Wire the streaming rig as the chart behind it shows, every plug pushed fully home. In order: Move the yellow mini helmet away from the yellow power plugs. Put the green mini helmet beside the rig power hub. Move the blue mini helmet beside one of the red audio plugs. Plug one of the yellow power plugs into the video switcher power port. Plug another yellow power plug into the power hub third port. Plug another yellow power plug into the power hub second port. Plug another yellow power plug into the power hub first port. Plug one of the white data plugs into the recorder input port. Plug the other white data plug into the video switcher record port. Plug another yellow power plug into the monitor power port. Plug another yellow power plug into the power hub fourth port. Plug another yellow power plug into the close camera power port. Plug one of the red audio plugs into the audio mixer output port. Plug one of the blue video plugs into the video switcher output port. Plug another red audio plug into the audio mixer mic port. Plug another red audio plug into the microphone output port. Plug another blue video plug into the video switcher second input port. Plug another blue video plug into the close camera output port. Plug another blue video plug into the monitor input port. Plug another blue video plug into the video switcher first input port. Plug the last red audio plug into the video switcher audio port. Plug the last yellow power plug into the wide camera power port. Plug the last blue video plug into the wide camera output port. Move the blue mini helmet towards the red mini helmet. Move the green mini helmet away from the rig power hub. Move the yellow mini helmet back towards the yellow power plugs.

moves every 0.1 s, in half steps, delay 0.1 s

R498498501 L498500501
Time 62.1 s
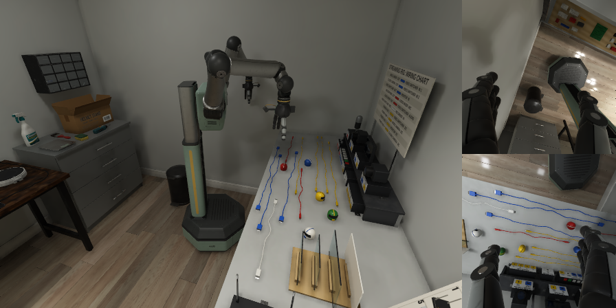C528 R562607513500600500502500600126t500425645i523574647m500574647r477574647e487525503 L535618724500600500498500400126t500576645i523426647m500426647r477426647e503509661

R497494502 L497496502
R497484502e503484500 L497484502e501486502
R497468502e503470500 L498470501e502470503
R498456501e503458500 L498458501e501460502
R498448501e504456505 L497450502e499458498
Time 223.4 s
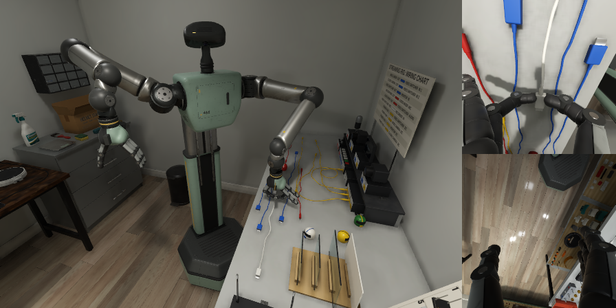C528 R398600426500600500599500510126t500425645i523574647m500574647r477574647e353509483 L552682474508599509406505533010t500517629i523399631m500489632r477396628e591562503

L493444483500492500500
L489430478500478500500
L490426475498464501500
L491426477500458500500
L492424476500456500500e494458499
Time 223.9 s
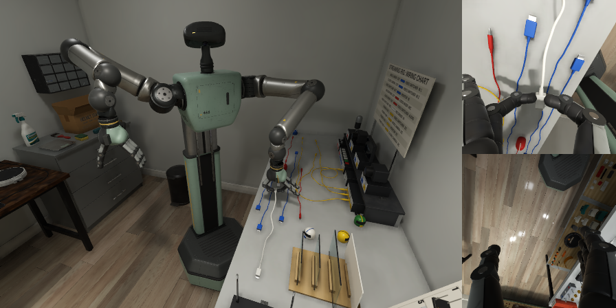C528 R398600425500600500599500510126t500425645i523574647m500574647r477574647e353509483 L550666468506599510401505513010t500517629i523399631m500489632r477396628e591554503

L492424476500454500500
L491424477500454500500e494452502
L491424477500454500500e487444499
L490424475500456500500e488450501
L491426474500456500500e483446500
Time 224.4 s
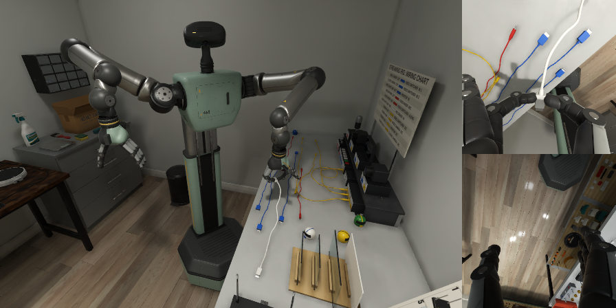C528 R398600426500600500599500510126t500425645i523574647m500574647r477574647e353509483 L547645461502599512405505469010t500517629i523399631m500489632r477396628e589541504

L494426475500456500500e481446501
L493426473500456500500e482452503
L490428473500456500500e478454501
L491428467500454500500e477458499
L491430467500454500500e474458499
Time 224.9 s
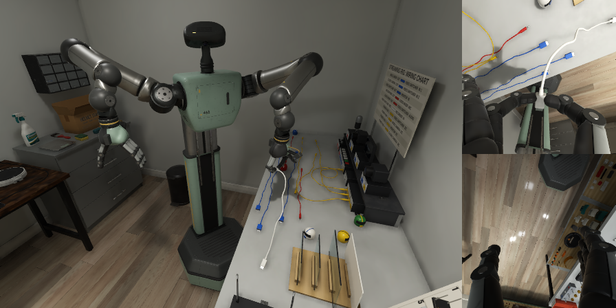C528 R398600426500600500599500510126t500425645i523574647m500574647r477574647e353509483 L545625453497599512426506433010t500517629i523399631m500489632r477396628e585527505

L490430463498454501500e470456497
L492430461498456501500e466454497
L492432461500456500500e464460494
L494432460500456500500e464470491
L495434459498456501500e463468492
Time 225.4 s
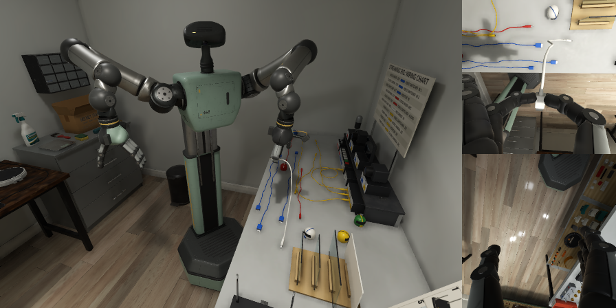C528 R398600426500600500599500510126t500425645i523574647m500574647r477574647e353509483 L542606442492599509462506408010t500517629i523399631m500489632r477396628e577515505

L496434461498456501500e461470491
L496432461498456501500e460474489
L496432461498454501500e456472490
L498432460498454501500e457476489
L499434461497456502500e457480489
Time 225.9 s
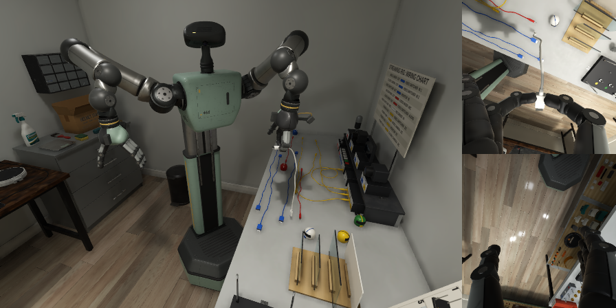C528 R398600426500600500599500510126t500425645i523574647m500574647r477574647e353509483 L541588430489599504505505400010t500517629i523399631m500489632r477396628e566507503

L506434464496456501500e461480494
L513432471494456502500e470484497
L535444490494456502500e495486511
L557464508496456501500e518486529
L571482520496456501500
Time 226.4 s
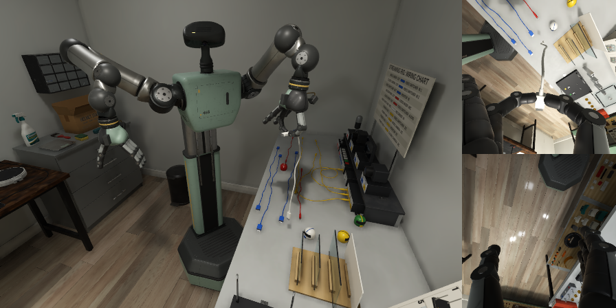C528 R398600425500600500599500510126t500425645i523574647m500574647r477574647e353509483 L546572422488599495546501411010t500517629i523399631m500489632r477396628e559501503

L576494527497456502500
L577500528497456502500
L576502527497454502500
L574500528495456504500
L574500528494456502500
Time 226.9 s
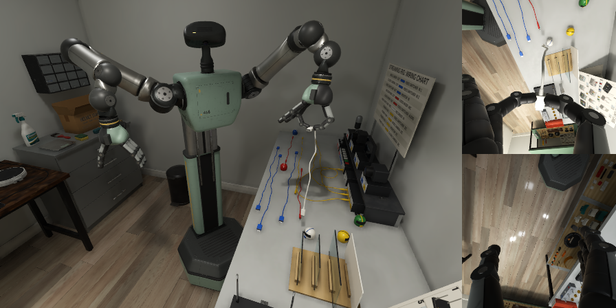C528 R398600426500600500599500510126t500425645i523574647m500574647r477574647e353509483 L567571427489598486579500438010t500517629i523399631m500489632r477396628e573502514

L574500528494456502500e534502544
L575500529495456504500e530500545
L575498529494456505500e534510540
L577502528494456505500e535516539
L574504528494456505500
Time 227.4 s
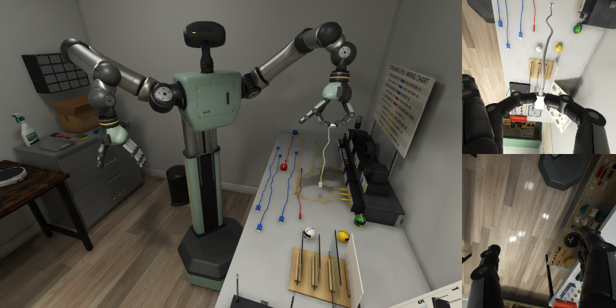C528 R398600426500600500599500510126t500425645i523574647m500574647r477574647e353509483 L587571434494597476597500476010t500517629i523399631m500489632r477396628e584504526

L574506531495456504500
L572516535498456504500
L568530537499458506500
L561550540504462505500
L552568541506466505500
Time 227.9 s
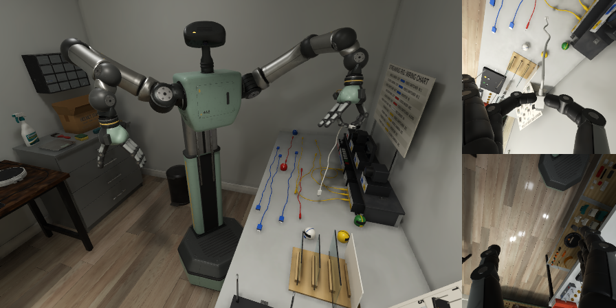C528 R398600426500600500599500510126t500425645i523574647m500574647r477574647e353509483 L608576442500596472598505517010t500517629i523399630m500489632r477396628e593510536

L539582541509470506500
L527586545512474506500e520534508
L521588549512476506500e520532510
L520586555511476505500e524540520
L520582562508476504500e528548529
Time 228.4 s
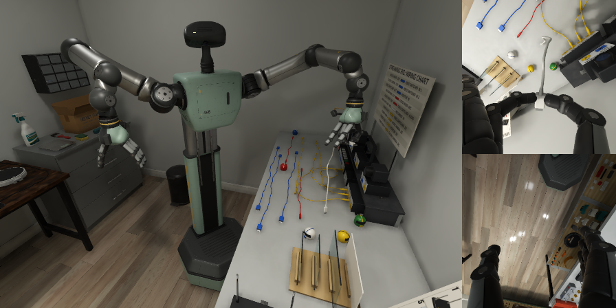C528 R398600426500600500599500510126t500425645i523574647m500574647r477574647e353509483 L617599454500598482590508544010t500517629i523399630m500489632r477396628e600520540

L523578567508476504500
L526576570505478504500
L524574571504478502500
L523574572501478502500
L523574572500478500500
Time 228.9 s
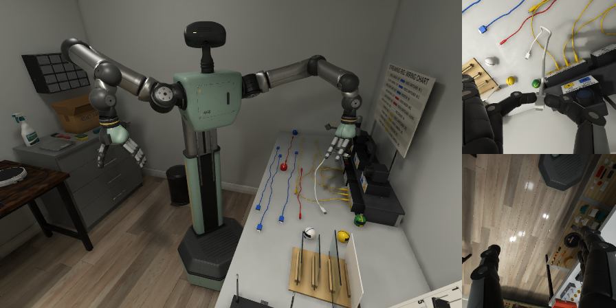C528 R398600426500600500599500510126t500425645i523574647m500574647r477574647e353509483 L624621472501599487577508563010t500517629i523399630m500489632r477396628e607533552

L524574574500478500500
L523572577500478500500
L523570577500480500500
L523568577500480500500e502554560
L523568580500478500500e498554558
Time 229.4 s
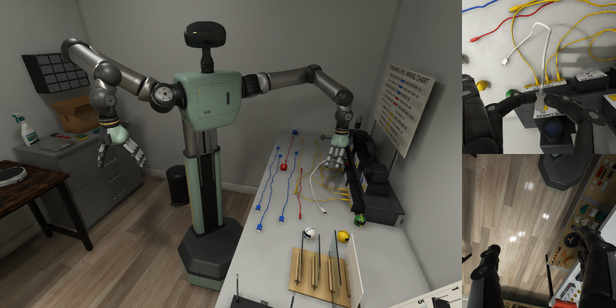C528 R398600426500600500599500510126t500425645i523574647m500574647r477574647e353509483 L631641492503599487563508577010t500517629i523399630m500489632r477396628e610545568

L526566580502478499500e494544553
L526564580502480499500e493538552
L524562578500480500500
L526568577500478500500
L527572569502480499500
